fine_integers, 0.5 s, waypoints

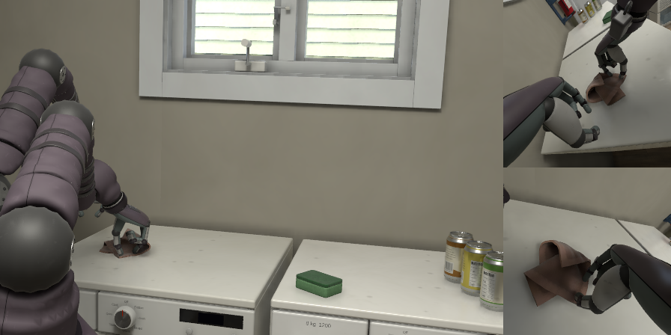R 464 461 17, 0 21 -98, 100 1 0, 12, tips 15 22 140, 15 61 140, 7 35 80, -9 33 70, -22 32 63. L 409 619 94, 0 0 -100, -87 50 0, 15, tips 15 -20 139, 15 -64 140, 7 -35 80, -9 -32 70, -22 -32 63. Camera -119 -981 467, 56 82 -14, 83 -56 4
46351,46050,1668,-20965,-21258,-2251,1169,1544,2164,13972,1524,6149,14049,668,3517,7956,-891,3253,7015,-2239,3160,6274,40920,61924,9397,15729,-27192,-38,1477,1520,-1982,13932,1478,-6421,14020,666,-3497,7959,-884,-3217,7024,-2240,-3182,6276

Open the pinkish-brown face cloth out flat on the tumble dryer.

46288,46060,1211,-20977,-21262,-2200,7,1495,2946,13955,1516,5210,14043,666,3518,7968,-889,3253,6965,-2240,3138,6192,40936,61930,9391,15727,-27192,-37,1468,1534,-1969,13932,1474,-6439,14025,660,-3499,7906,-885,-3245,7013,-2239,-3182,6285
